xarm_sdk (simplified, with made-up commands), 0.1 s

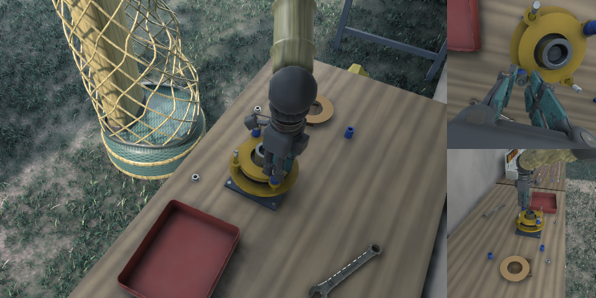R 657 -777 150, 0 0 -100, 46 89 0, 25. Camera 626 -1288 815, -12 63 -77, 98 18 0
arm.set_servo_cartesian([657.3, -777.4, 149.7, 179.8, -0.1, 152.6])
arm.set_gripper_position(188)

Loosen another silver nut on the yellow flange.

arm.set_servo_cartesian([656.5, -777.2, 148.9, 180.1, -0.5, 130.6])
arm.set_gripper_position(0)
